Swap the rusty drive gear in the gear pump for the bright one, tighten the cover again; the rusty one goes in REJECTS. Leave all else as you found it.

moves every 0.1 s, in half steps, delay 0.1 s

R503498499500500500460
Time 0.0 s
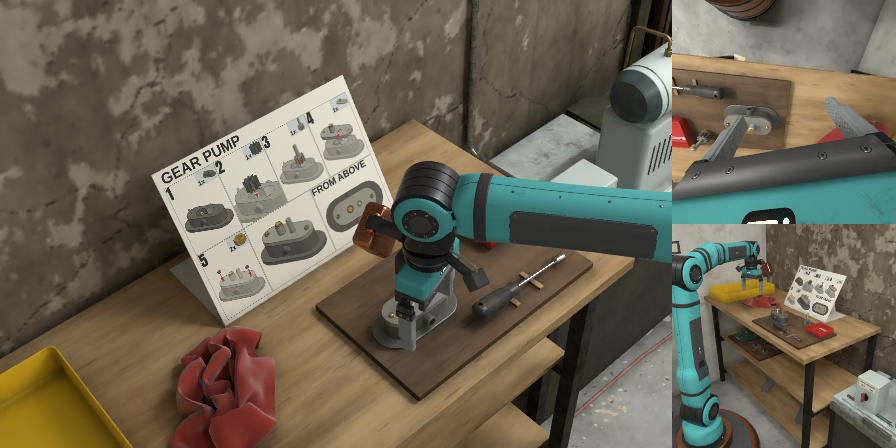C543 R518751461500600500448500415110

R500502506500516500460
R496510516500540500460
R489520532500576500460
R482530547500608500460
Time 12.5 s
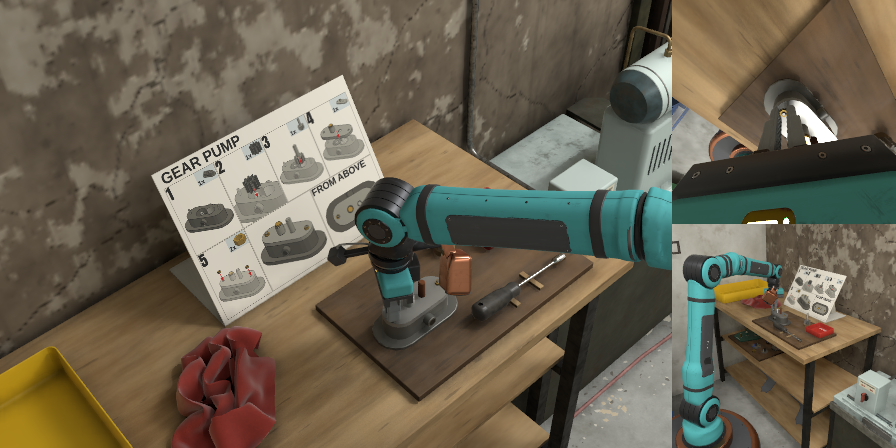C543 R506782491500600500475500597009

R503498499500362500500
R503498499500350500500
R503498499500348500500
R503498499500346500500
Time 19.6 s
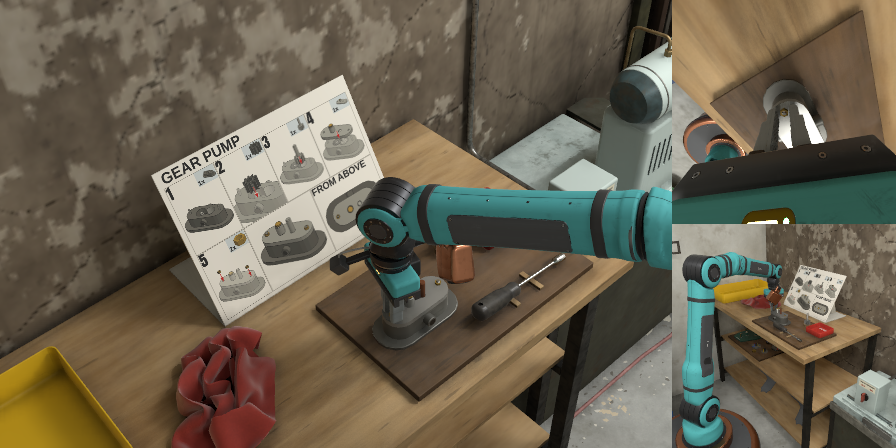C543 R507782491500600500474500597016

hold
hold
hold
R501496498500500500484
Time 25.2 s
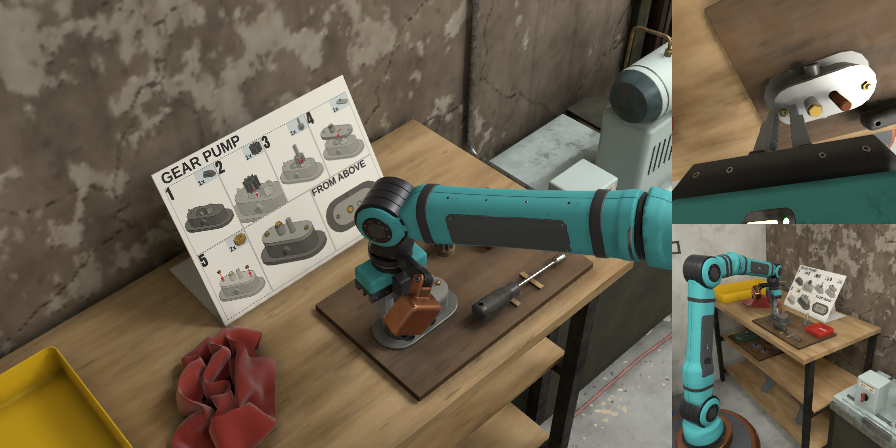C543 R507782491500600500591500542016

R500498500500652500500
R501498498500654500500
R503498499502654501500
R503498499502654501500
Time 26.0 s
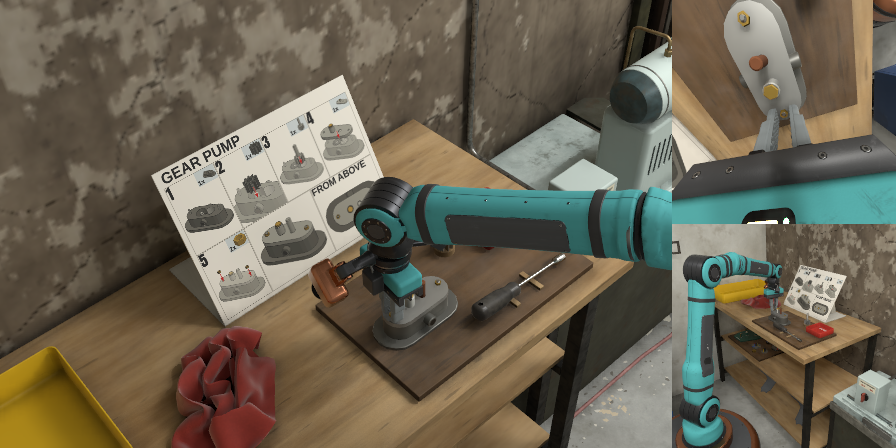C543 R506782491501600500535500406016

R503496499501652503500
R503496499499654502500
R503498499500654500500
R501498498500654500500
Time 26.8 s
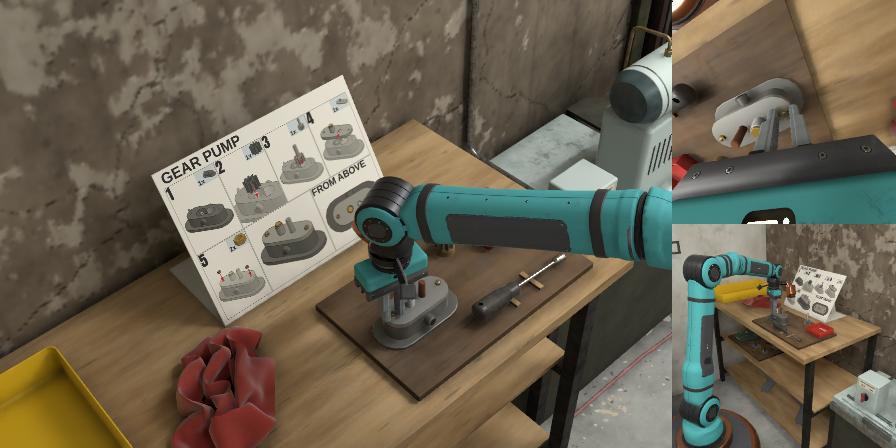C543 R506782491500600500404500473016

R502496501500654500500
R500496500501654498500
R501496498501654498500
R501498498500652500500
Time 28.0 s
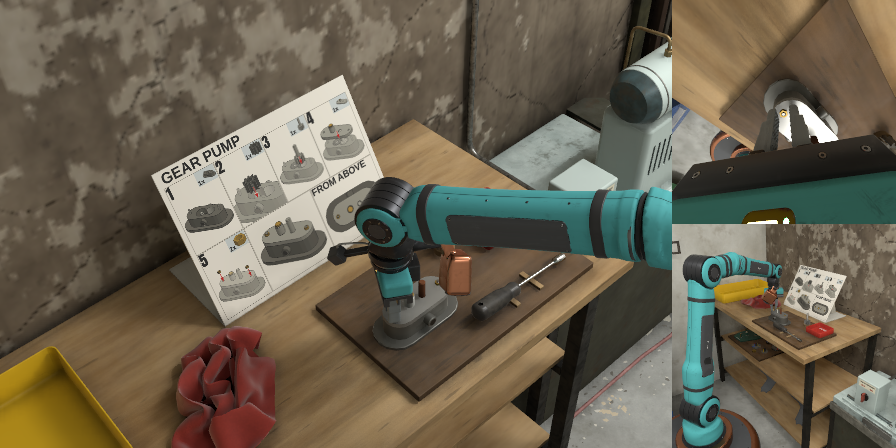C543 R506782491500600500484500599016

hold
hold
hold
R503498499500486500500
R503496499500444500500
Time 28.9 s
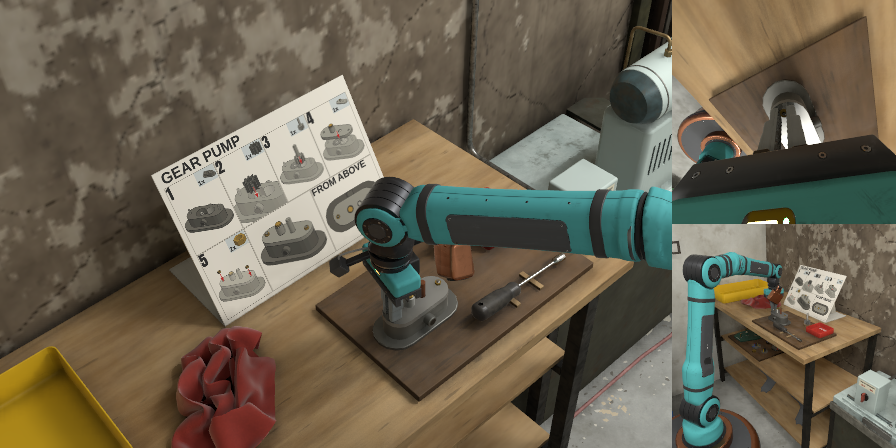C543 R506782491500600500438500579009

R503496499500346500500
R503496499500346500500
R503496499500346500500
R503496499500346500500
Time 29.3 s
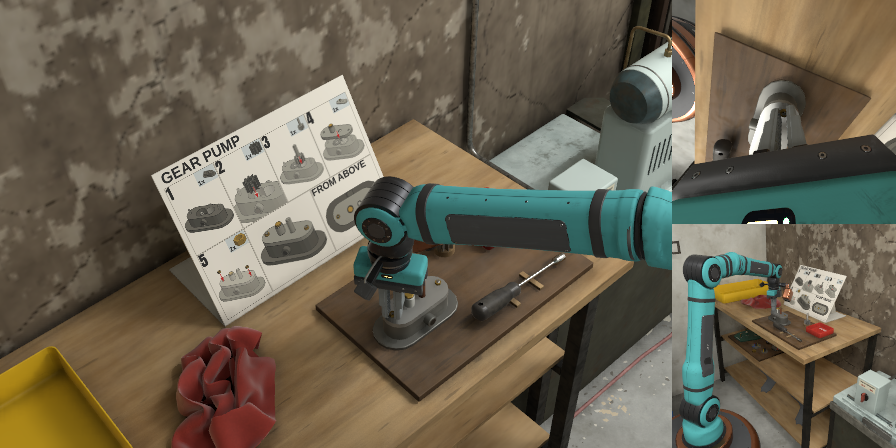C543 R506782491500600500400500508009

R503496499500346500500
R503496499499346502500
R503496499499346502500
R503498499499346502500
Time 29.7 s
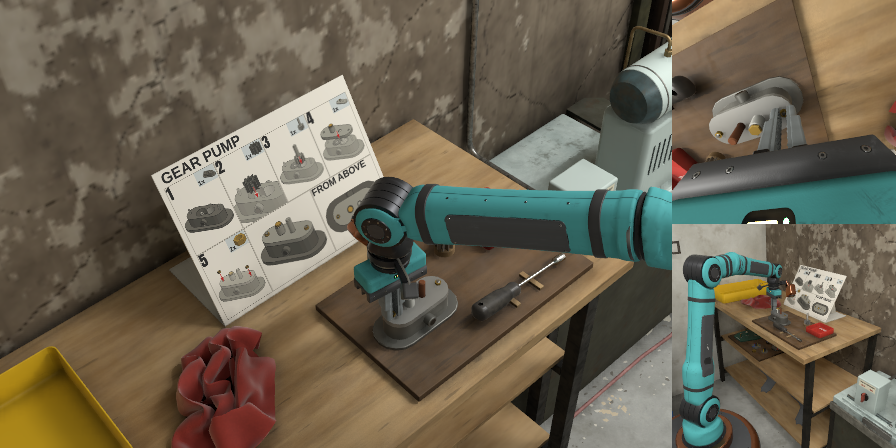C543 R506782491500600500427500432009

R504498500500346500500
R504498500500346500500
R504498500498346499500
R504498500498346499500
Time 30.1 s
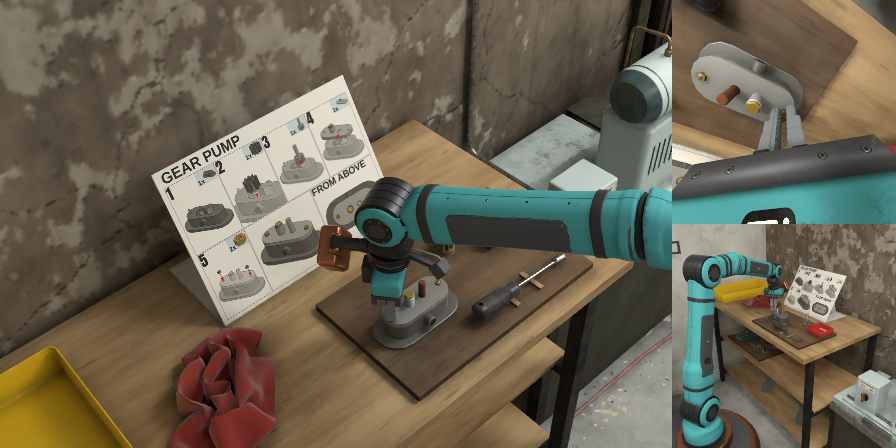C543 R506782491500600501501501400009

R504498500498348499500
R504498500500348500500
R504498500500346500500
R504498500500346500500
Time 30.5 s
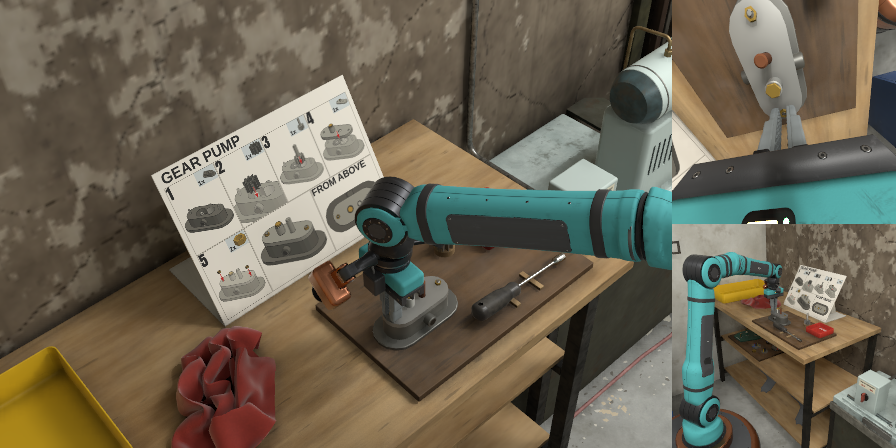C543 R506782491499600500574500433009

R504498500501346498500
R504498500501346498500
R504498500501346498500
R504496500501354498500
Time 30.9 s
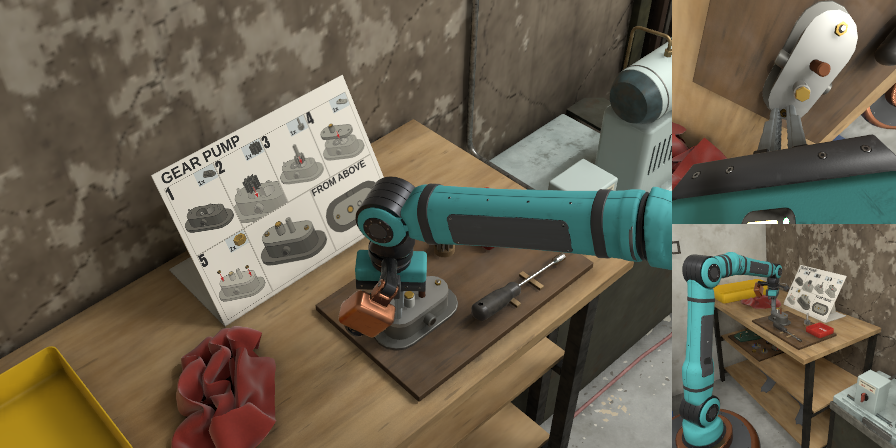C543 R506782491499600500599501510009

R504498502501392498500
hold
hold
hold
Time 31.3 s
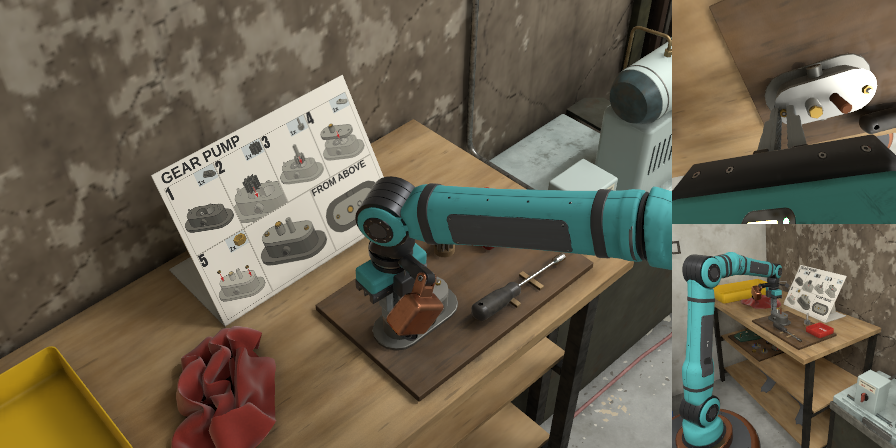C543 R506782491500600500578500562009

hold
hold
R503498499500500500515
R503498499500500500507
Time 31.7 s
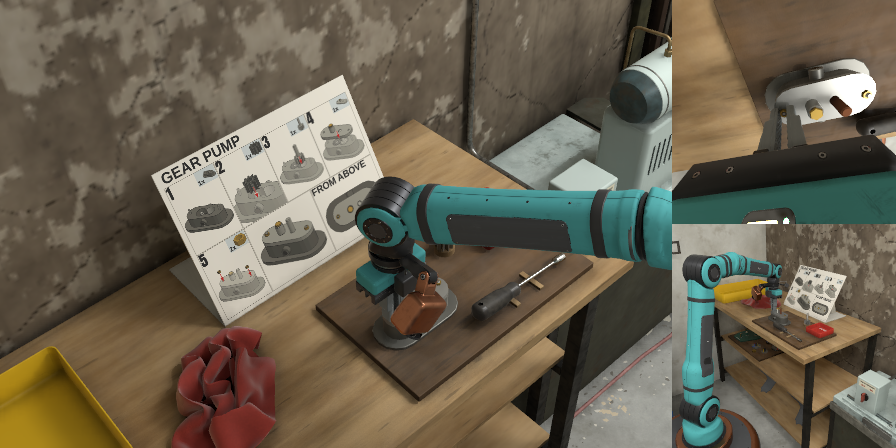C543 R506782491500600500577500563010

hold
hold
R502496501500526500500
R502496501500570500500
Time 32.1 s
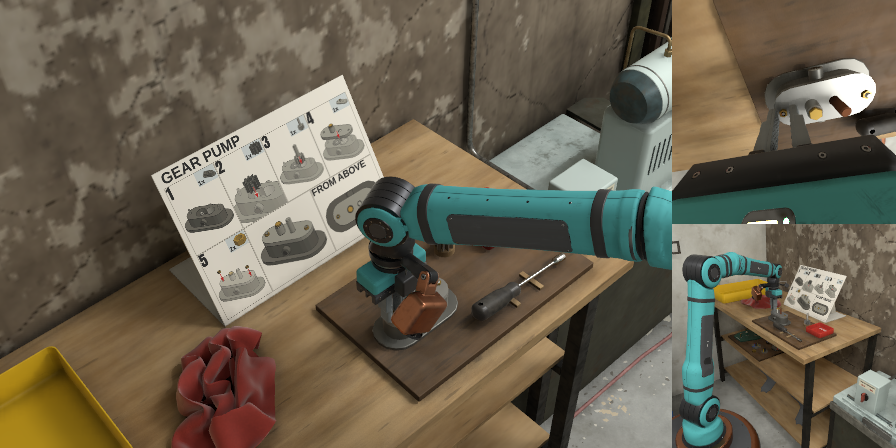C543 R507782491500600500577500563016

R502496501500612500500
R503498499500640500500
R503498499500650500500
R503498499500654500500
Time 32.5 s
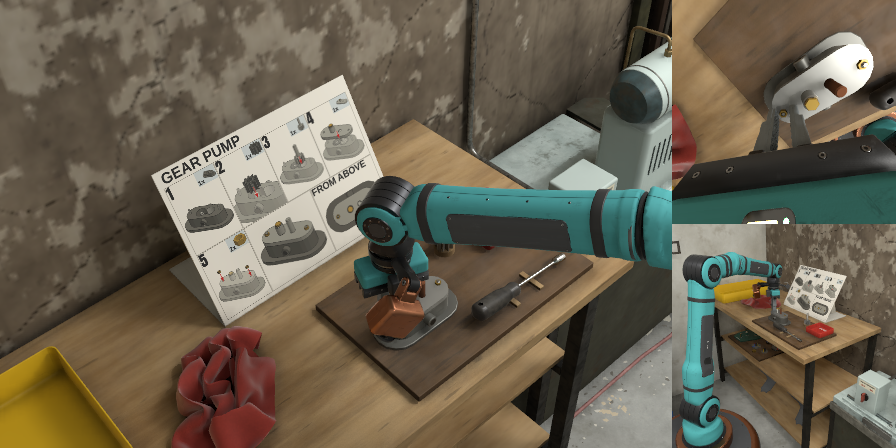C543 R507782491500600500599500512016

R503498499500654500500
R503498499500654500500
R503498499500654500500
R502498501502654501500
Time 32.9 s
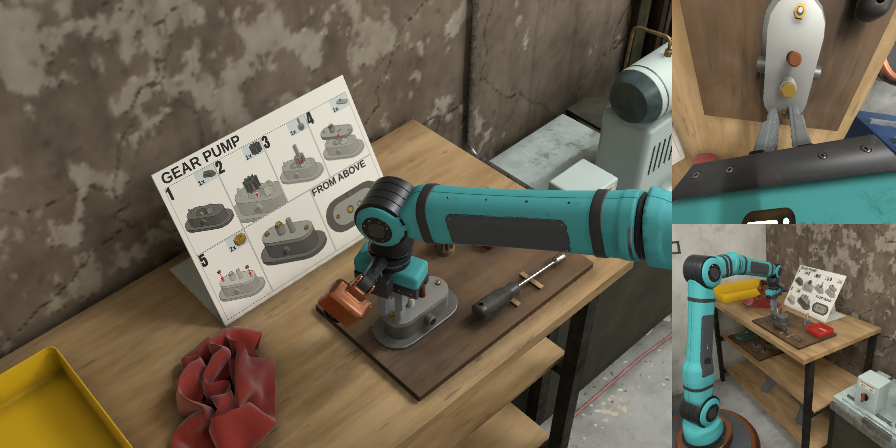C543 R507782491501600500576499435016

R500498500502654501500
R500496500502652501500
R501496498500652500500
R503496499500652500500
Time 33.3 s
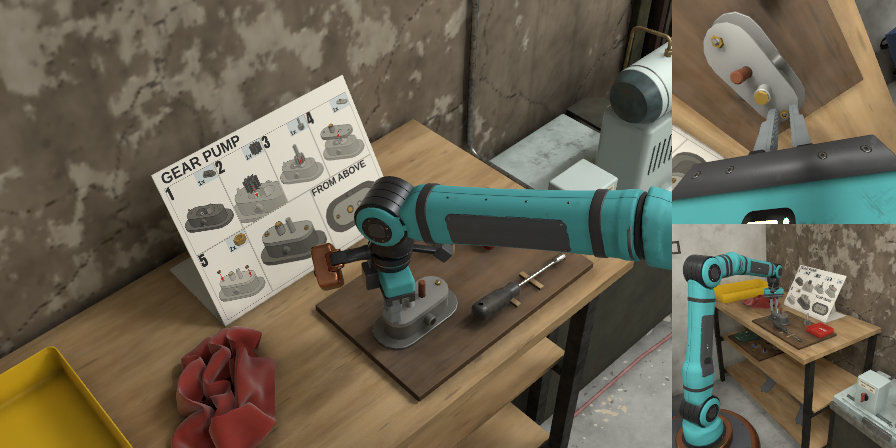C543 R506782491500600500503500400016

R503498499500654500500
R503498499502654501500
R503498499502654501500
R503498499503654499500
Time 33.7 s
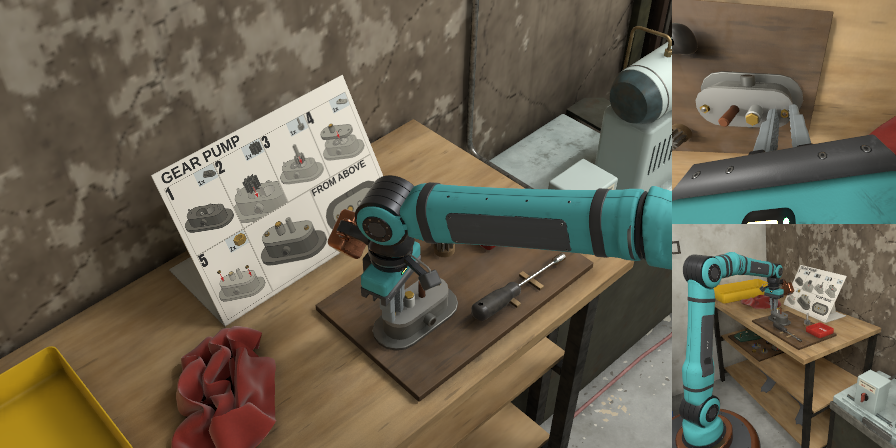C543 R507782491500600500428500430016

R501498498500654500500
R500498500500654500500
R500498500500654500500
R502496501500654500500
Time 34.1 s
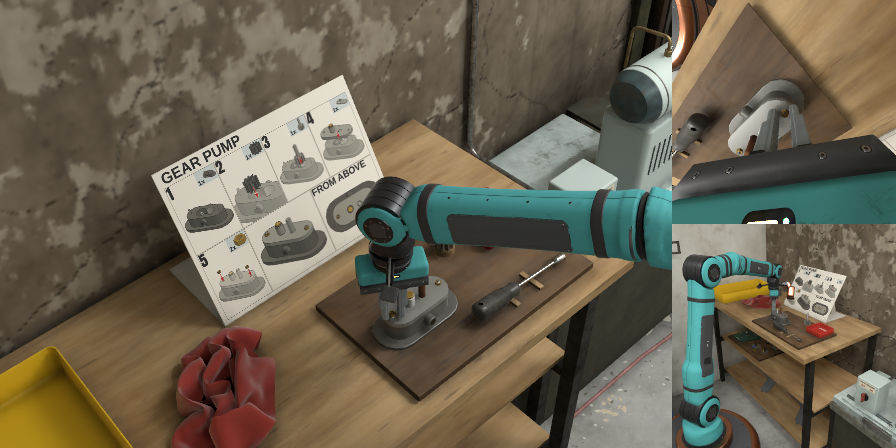C543 R507782491500600500400500506016

R503496499500654500500
R503496499500652500500
R503498499498652499500
R500498500498636499500
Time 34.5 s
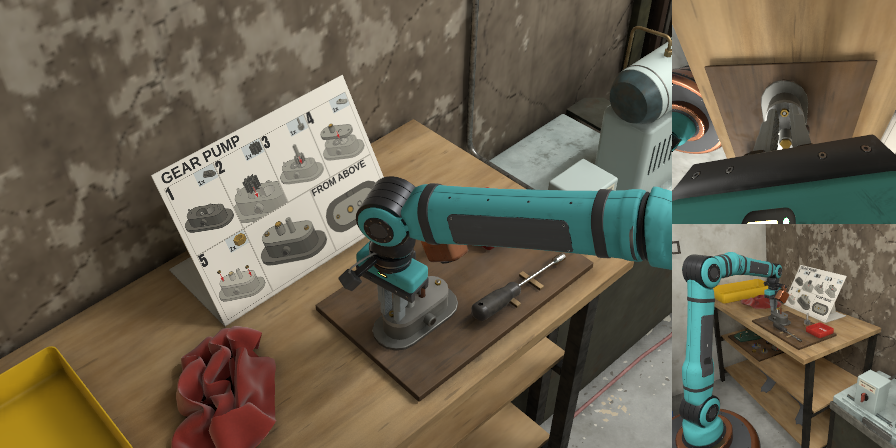C543 R507782491500600500437499578016

R500498500498594499500
hold
R503498499500518500500
hold
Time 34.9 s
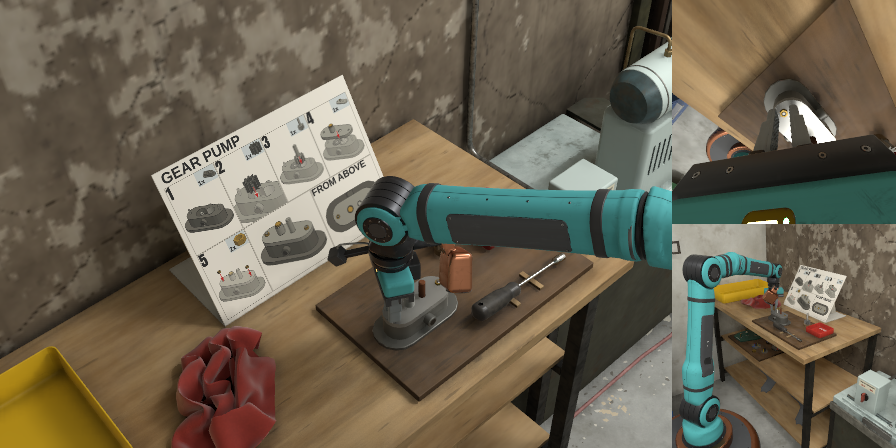C543 R506782491500600500483500599016

hold
hold
R502498501500500500484
hold
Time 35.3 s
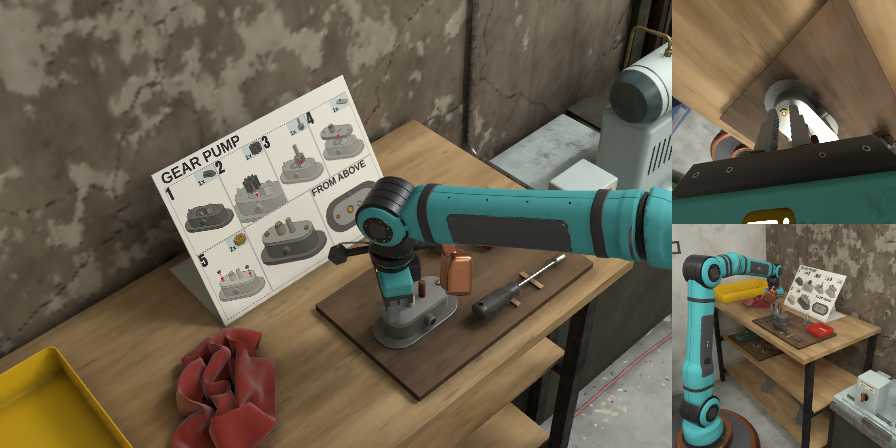C543 R507782491500600500484500599010

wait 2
R503498499500496500500
R503498499500462500500
R503498499500416500500
R503498499500376500500
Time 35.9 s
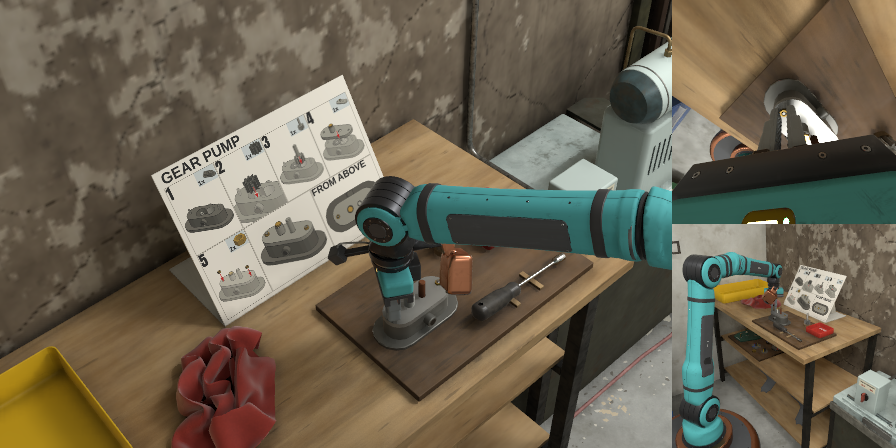C543 R507782491500600500476500597009

R503498499500356500500
R503498499500350500500
R503498499500348500500
R503498499500346500500
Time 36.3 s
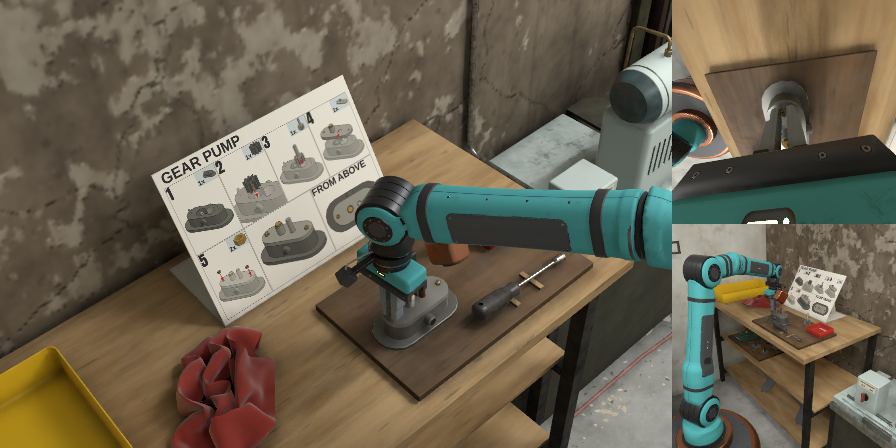C543 R506782491500600500416500555009

R503498499500346500500
R503498499500346500500
R503498499500346500500
R503498497499346502500
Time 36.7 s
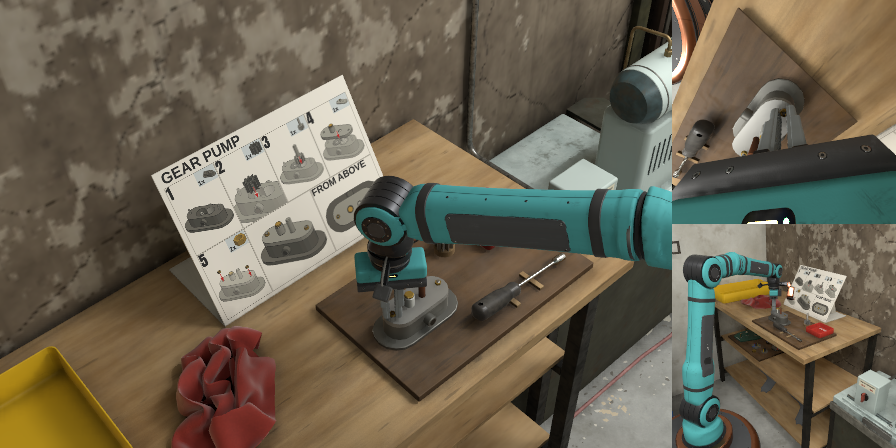C543 R506782491500600500403500475009

R503498497499346502500
R505498498499346502500
R505498498500346500500
R504498500500346500500
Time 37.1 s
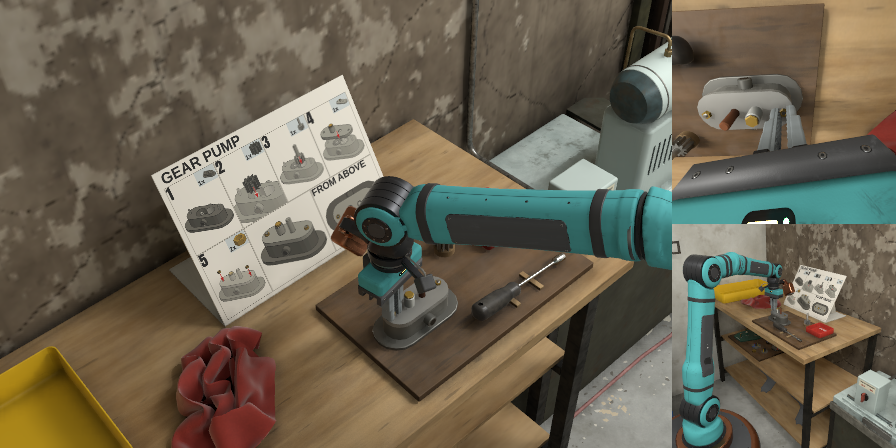C543 R506782491500600500453500412009

R504498500498346499500
R504498500498346499500
R504498500499346497500
R504498500500346500500
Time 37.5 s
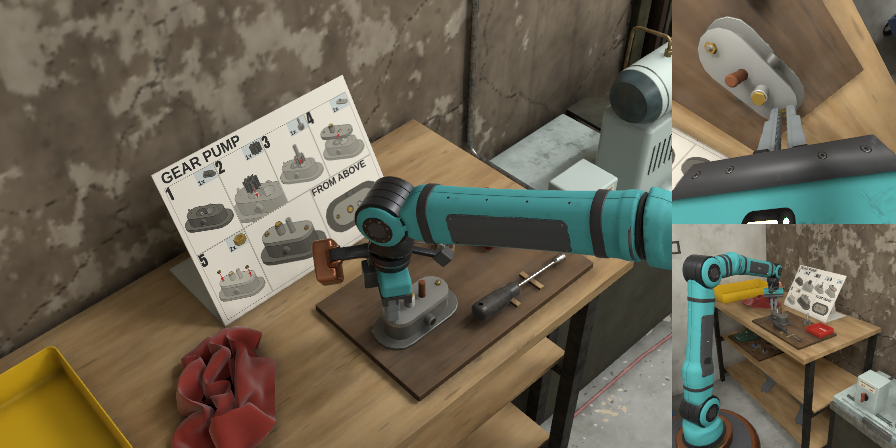C543 R506782491500600500534500406009

R504498500500346500500
R504498500500346500500
R504496502501346498500
R504496502501346498500
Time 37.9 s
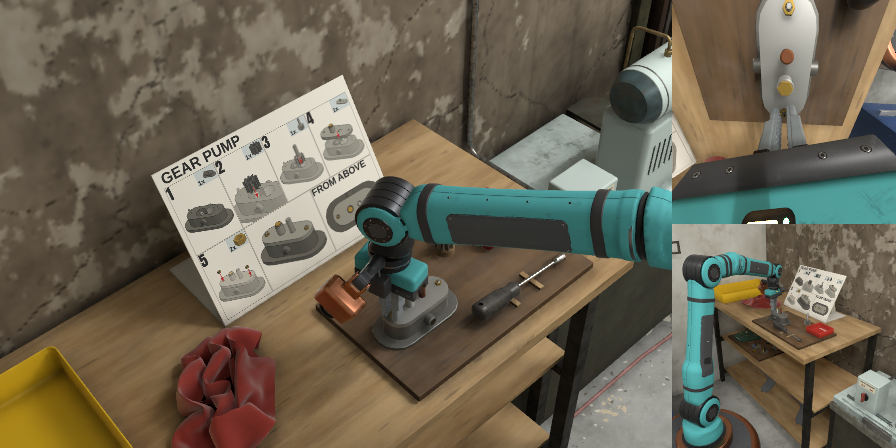C543 R506782490499600500592501461009

R504494502501346498500
R504494502500348500500
R502494501500376500500
R502494501500420500500
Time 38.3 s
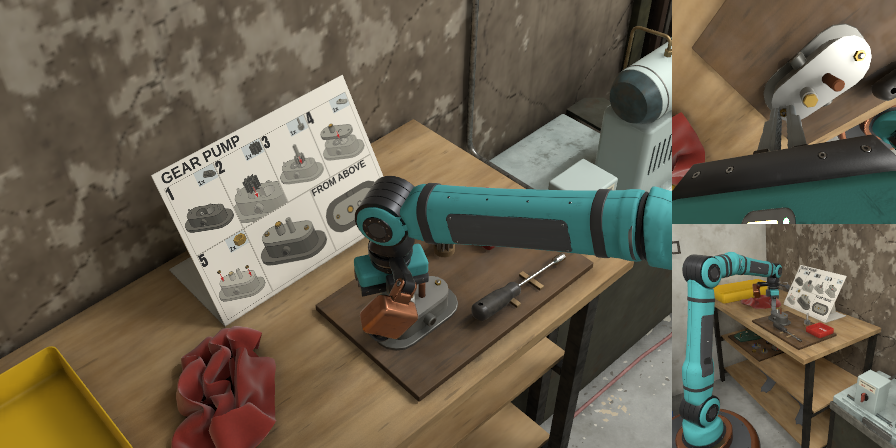C543 R506781491500600500591500542009

R502496501
hold
hold
hold
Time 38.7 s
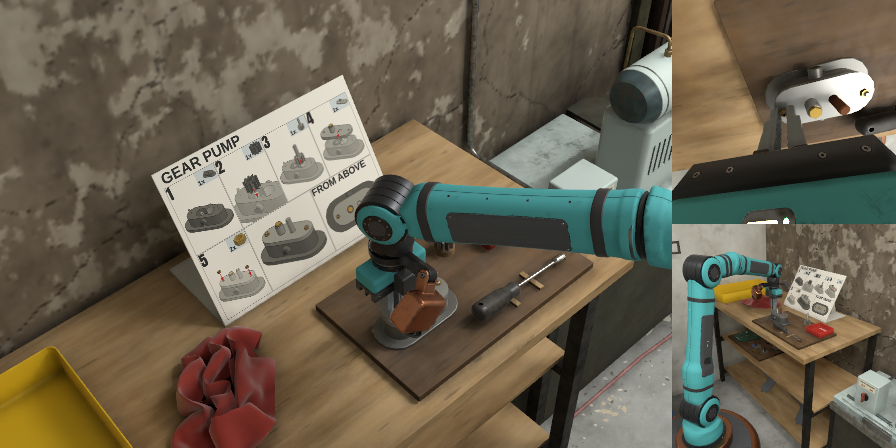C543 R506781491500600500578500563009

R506482496500510500500
R509470489500524500500
R520468474500556500500
R529478456500588500500
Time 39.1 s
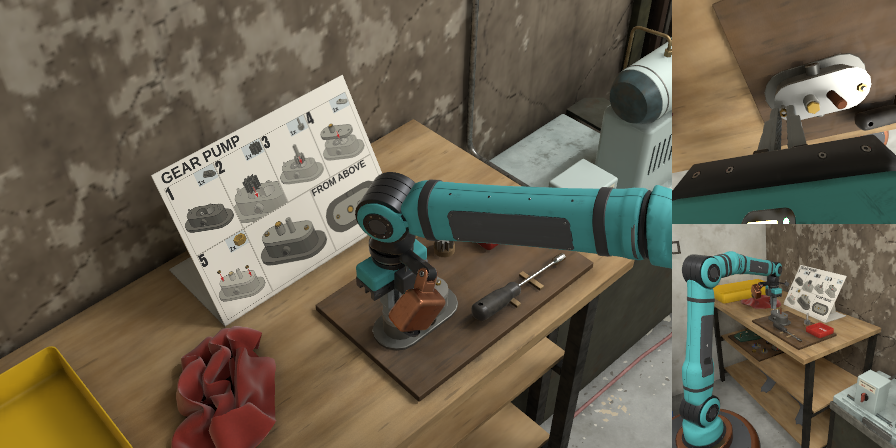C543 R507778489500600500584500555009

R537490442500616500500
R542496435500630500500
R542500437500638500500
R537506442500640500500
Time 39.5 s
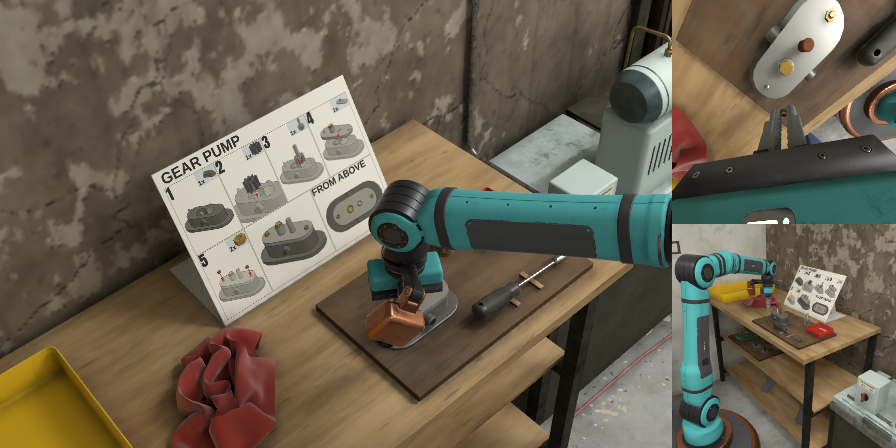C543 R513777480500600500600500493009

R531514452500644500500
R524526463500646500500
R518536473500648500500
R513546484500648500500
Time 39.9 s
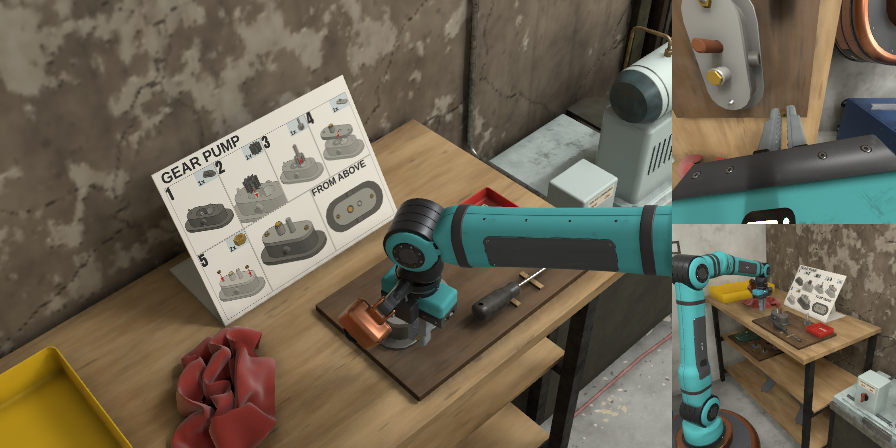C543 R517781474501600500565499424009

R508552492502644501500
R503554497502638501500
R503548499502620501500
R503540499502598501500
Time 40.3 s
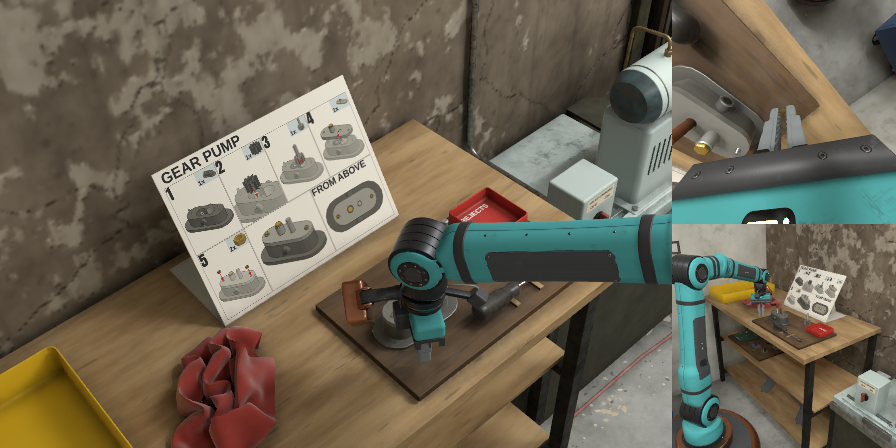C543 R518789473500600500496500400009

R503532499500568500500
R503528499500542500500
R503520499
hold
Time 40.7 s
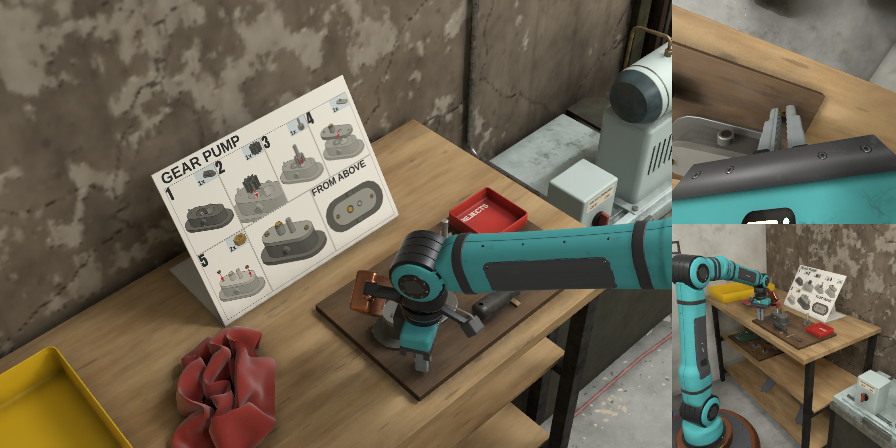C543 R518794473500600500466500406009

hold
hold
R502498501500502500515
R502498501500502500511
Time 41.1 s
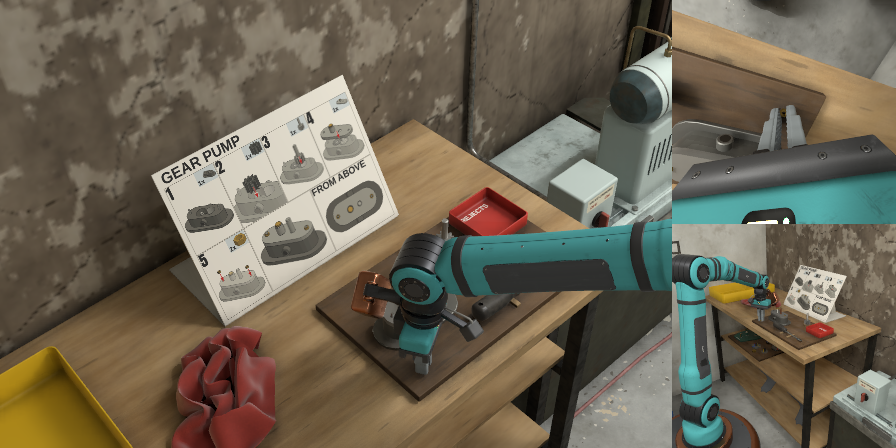C543 R518795473500600500465500406010

hold
hold
R501496498
R501478498
R501454498
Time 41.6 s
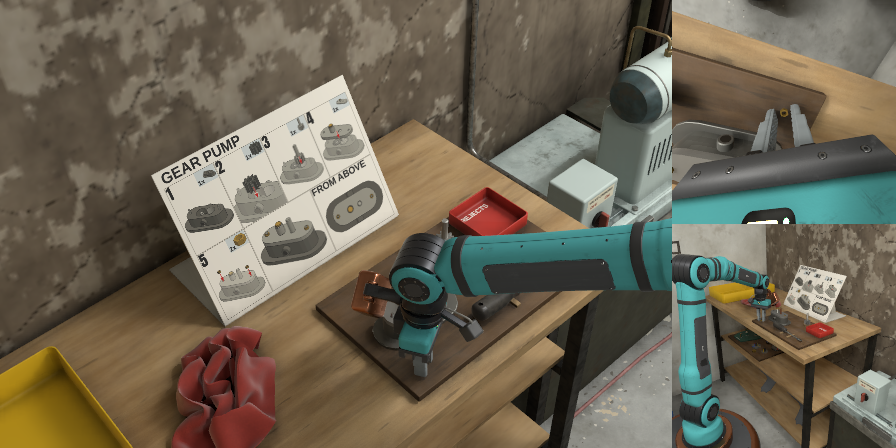C543 R518794473501600500464500407020

R501418503500504500500
R504388506500512500500
R508382523500546500500
R513394540500586500500
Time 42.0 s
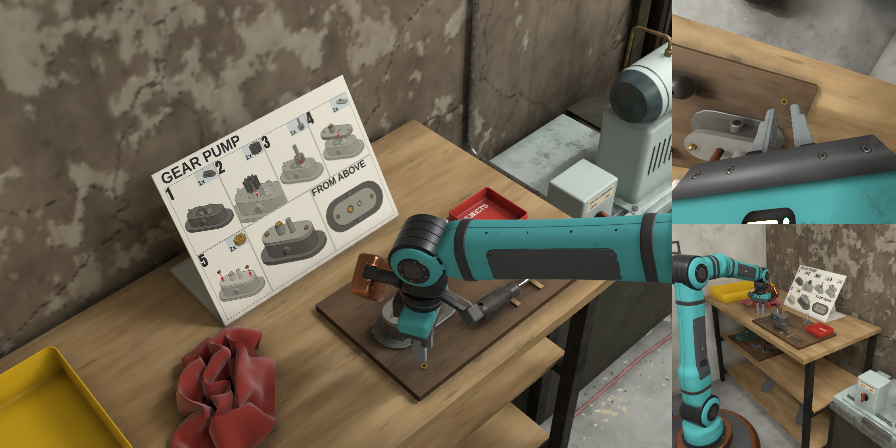C543 R518780473500600500458500409020

R516426559500622500500
R520454567500642500500
R520478571501650498500
R520490571501652498500
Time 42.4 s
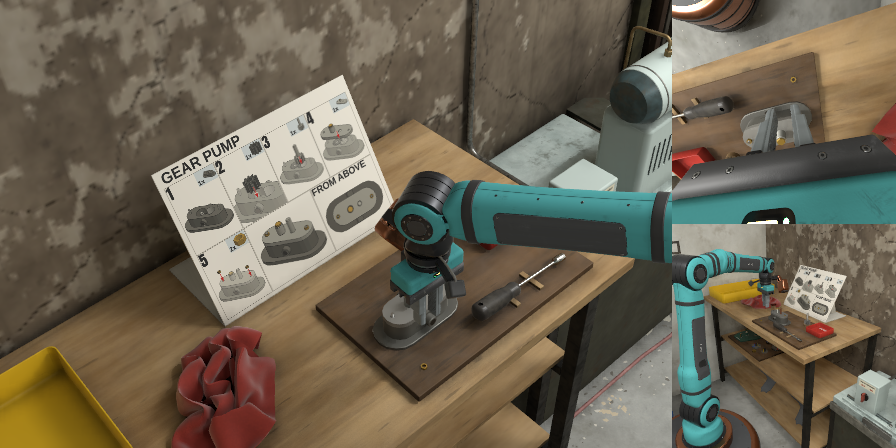C543 R521771483500600499410499457020

R522498572501652498500
R520502571503652499500
R522502572503654499500
R520502571501652498500
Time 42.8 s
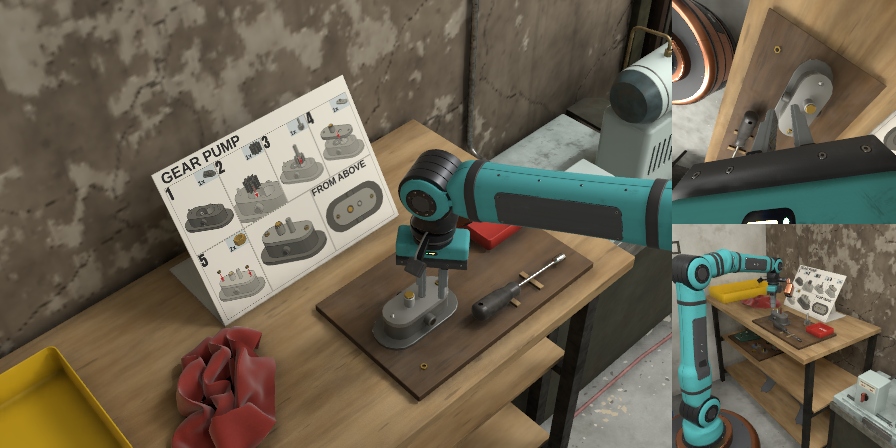C543 R524771494500600500407500537020

R519500569501646498500
R518500564500638500500
R517500553501616498500
R514500543500592500500
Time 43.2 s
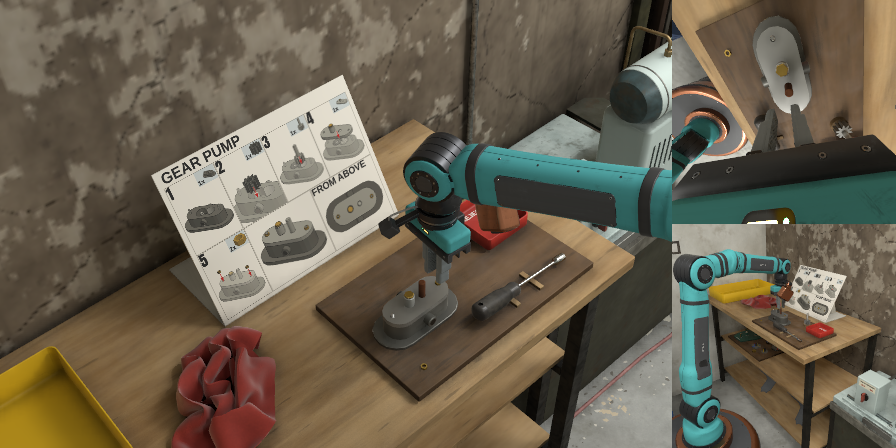C543 R526771504500600500459500591020

R508500527500560500500
hold
hold
hold
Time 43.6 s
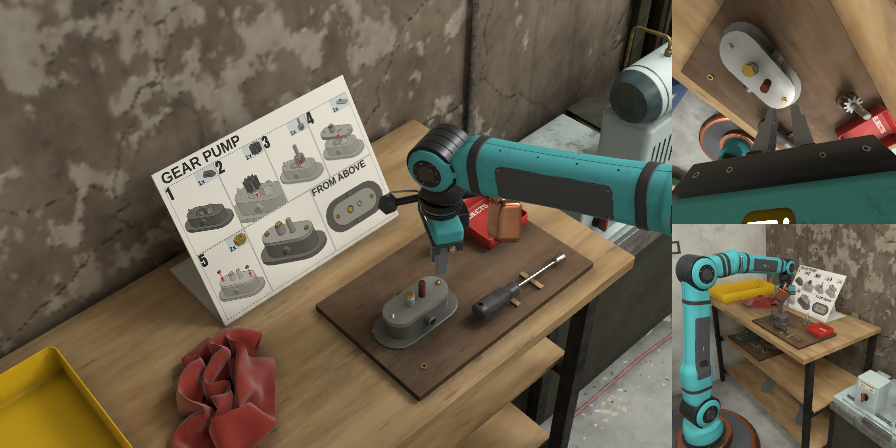C543 R527772508500600500484500599020

hold
R501514498
R501532498
R501548498
R501552498
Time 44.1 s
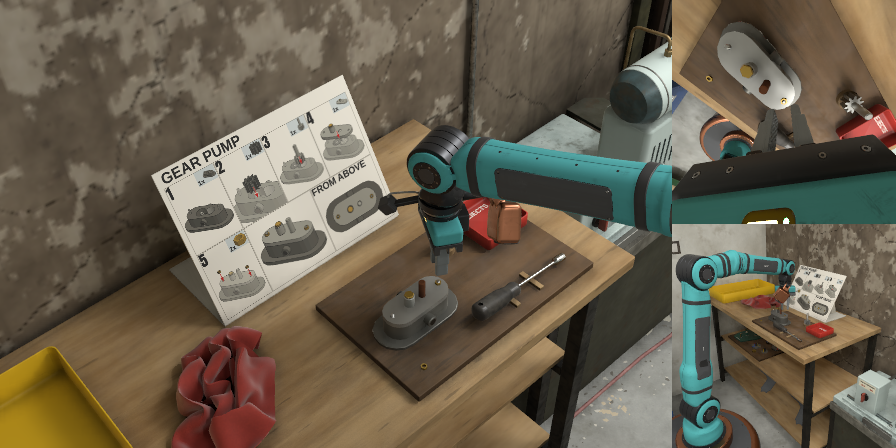C543 R527774508500600500484500599020

R503544499
R501532498
R503520499
hold
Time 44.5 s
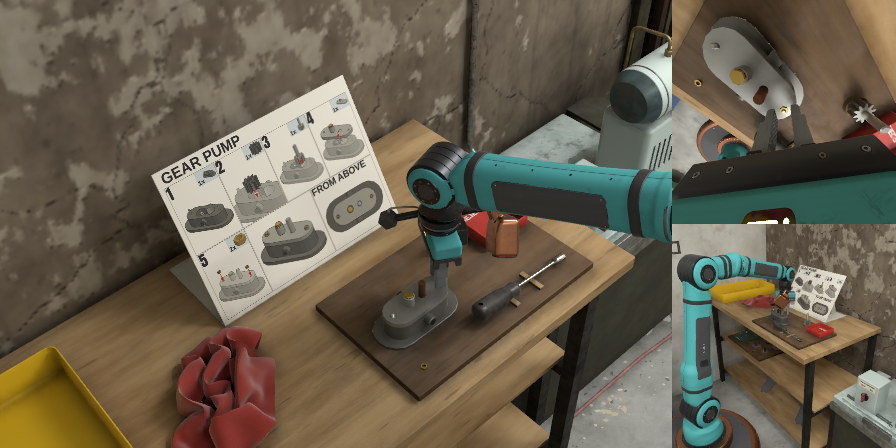C543 R527782508500600500484500599020

hold
hold
hold
R501498498500500500480
hold
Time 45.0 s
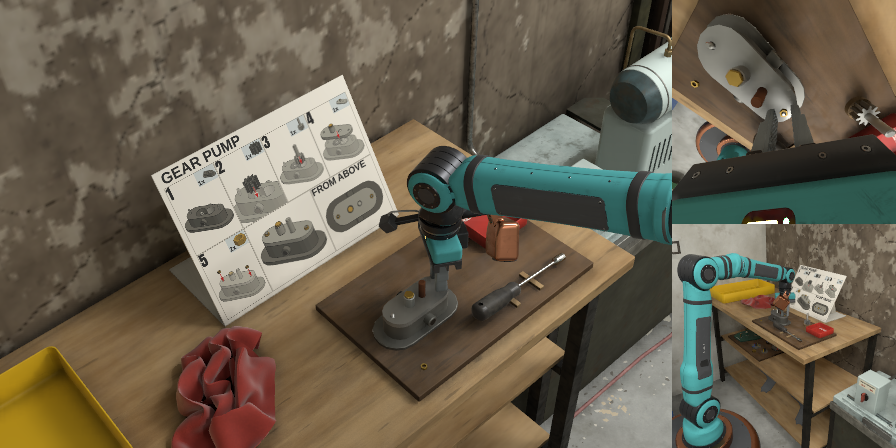C543 R527783508500600500484500599020

hold
hold
R501498498500474500500
R501498498500430500500
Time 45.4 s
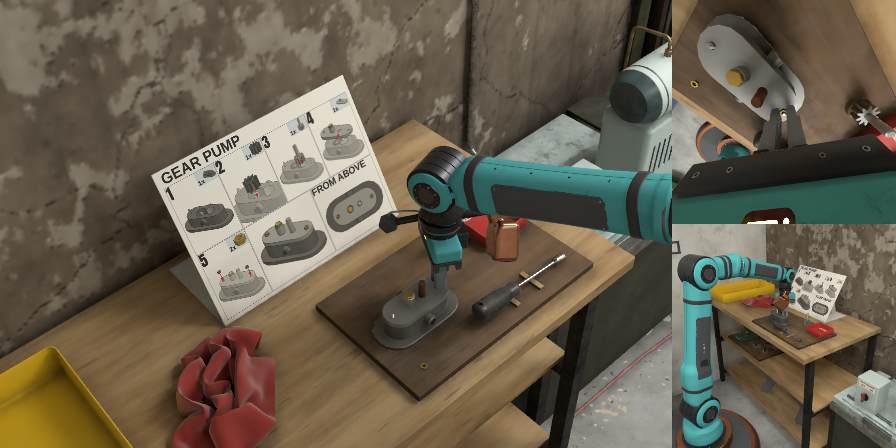C543 R527783508500600500482500598009

R501498498500388500500
R501496498500362500500
R501496498500350500500
R501496498502348501500
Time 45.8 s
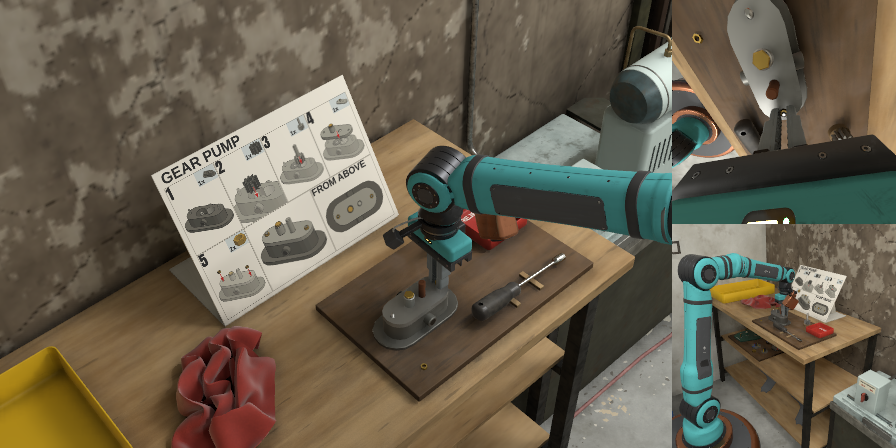C543 R527782508501600500426501567009

R501498498500346500500
R502498496499346502500
R502498496499346502500
R503496497499346502500
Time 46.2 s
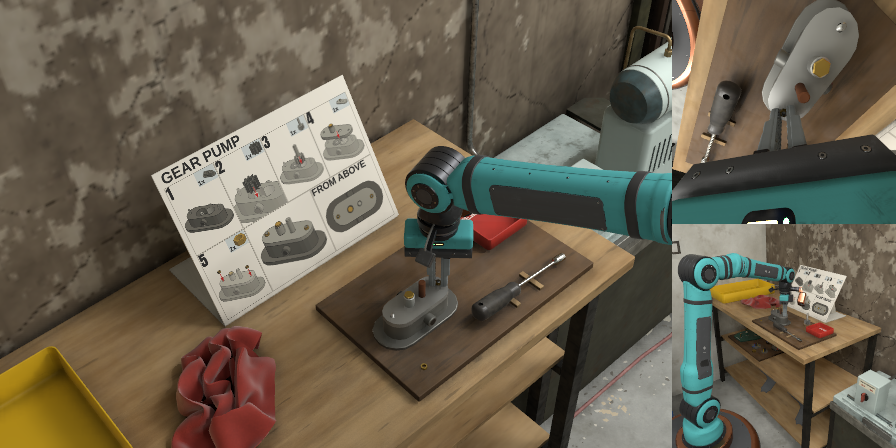C543 R527782508500600500400500491009

R503496497500346500500
R503496497500346500500
R503496497500346500500
R503496497498346499500
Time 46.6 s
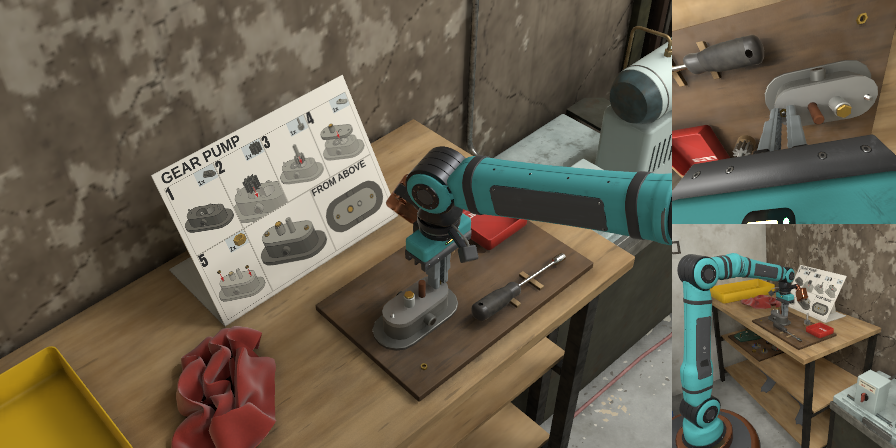C543 R527782508500600501440501420009

R503498497498346499500
R503498497498346499500
R503496497498346499500
R503496499498346499500
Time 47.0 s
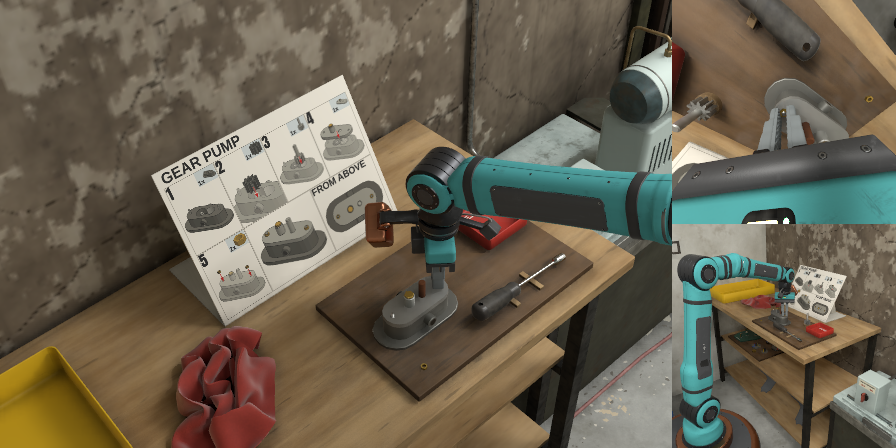C543 R527782508500600501519501402009

R503496499498348499500
R503496499498348499500
R503496499500348500500
R503496499500346500500
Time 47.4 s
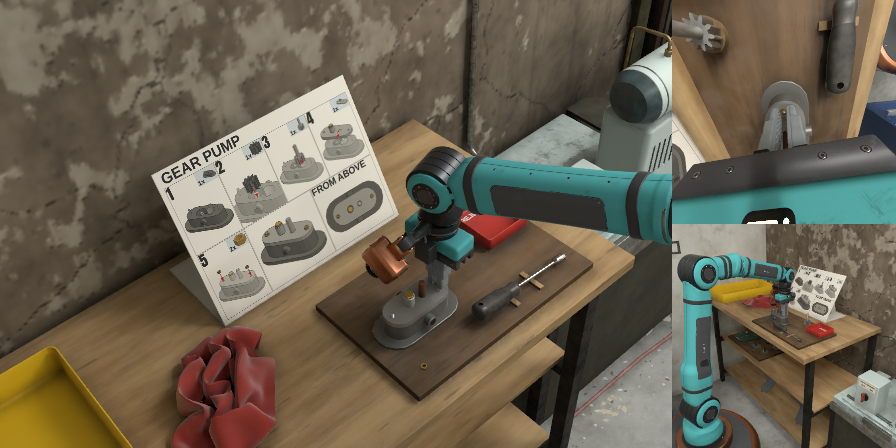C543 R527782508500600500585500447009

R503496499500346500500
R503498499500346500500
R503496499501346498500
R502498501501364498500
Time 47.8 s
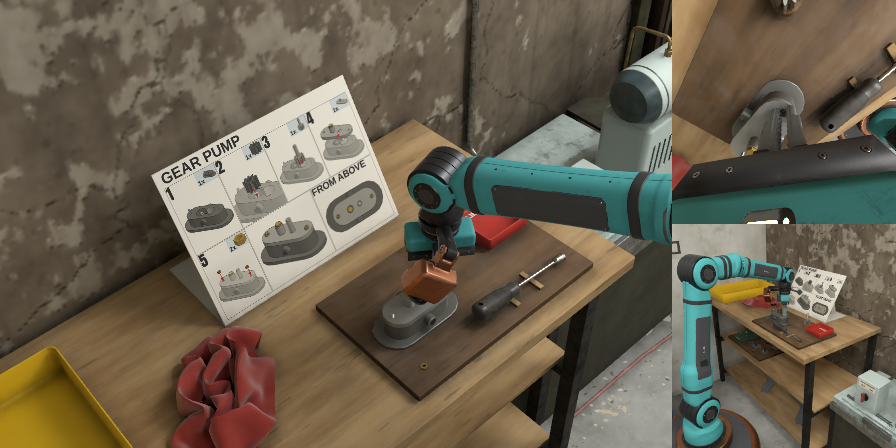C543 R527782508499600500596501527009

R502498501501406498500
hold
R502498501500482500500
hold
